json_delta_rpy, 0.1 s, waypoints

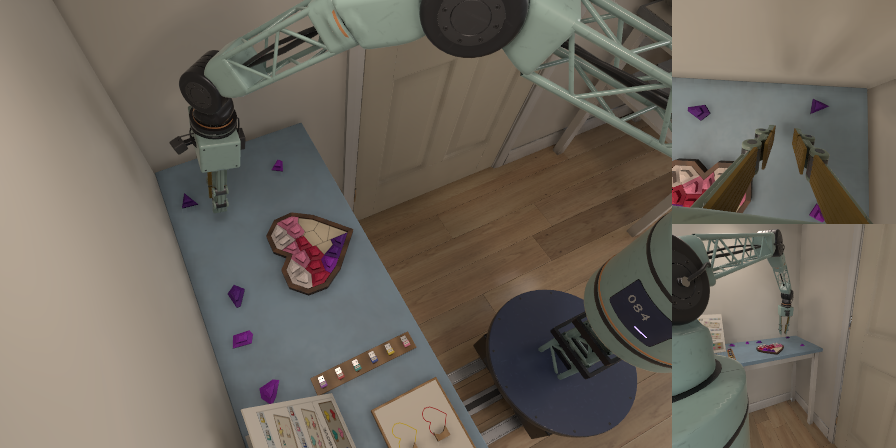R 863 -659 93, 20 0 -98, -8 -100 -2, 36. Base. Camera 860 -7 986, -22 -45 -87, -90 43 1

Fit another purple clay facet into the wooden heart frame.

{"arm": {"position": {"x": 33.8, "y": -38.1, "z": -5.6}, "rotation": {"roll": -1.4, "pitch": -4.3, "yaw": -1.2}}, "base": {"forward": 0.2, "left": 0.0, "turn_left": 0.0}}
